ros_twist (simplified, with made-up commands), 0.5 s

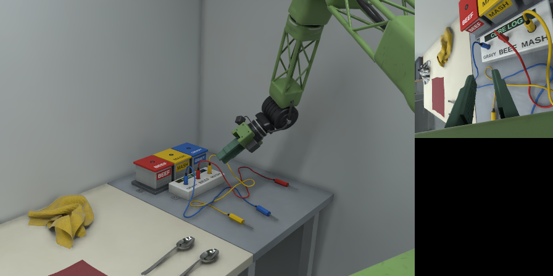R 944 -56 130, 30 69 -66, 39 -72 -57, 28. Base. Camera -143 628 662, 81 -48 -34, -50 -87 3

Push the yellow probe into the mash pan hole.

twist: {linear: {x: -0.087, y: 0.040, z: 0.002}, angular: {x: 0.00, y: 0.63, z: 0.28}}
gripper: {position: 0.028}
cmd_vel: {linear: {x: 0.000, y: 0.000}, angular: {z: 0.000}}
